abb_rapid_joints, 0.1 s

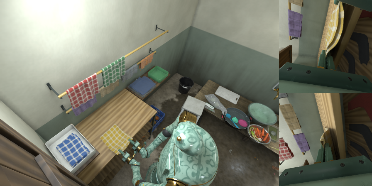R joints 18 7 -69 57 -41 -92 58, 453 -140 845, 92 -37 -14, -13 6 -99, 3. L joints 38 3 -104 46 -52 -61 69, 503 -12 844, 92 -37 -15, -14 4 -99, 3. Torso joints 467. Base. Camera 217 404 2275, 19 -62 -76, -94 -34 4
T_ROB_R: MoveAbsJ [18.2,6.9,-69.4,57.4,-40.8,-91.7,58.4], vmax, fine, tool0;
T_ROB_R: g_MoveTo 2.7;
T_ROB_L: MoveAbsJ [38.2,3.3,-104.0,45.6,-52.2,-61.0,68.6], vmax, fine, tool0;
T_ROB_L: g_MoveTo 2.7;
Set_torso [467.0];
Set_base [0.0,0.0,0.0];

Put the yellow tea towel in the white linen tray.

T_ROB_R: MoveAbsJ [17.0,6.0,-67.1,56.1,-43.8,-89.7,57.8], vmax, fine, tool0;
T_ROB_R: g_MoveTo 0.1;
T_ROB_L: MoveAbsJ [36.7,2.7,-101.3,43.6,-55.8,-59.1,69.0], vmax, fine, tool0;
T_ROB_L: g_MoveTo 0.0;
Set_torso [490.6];
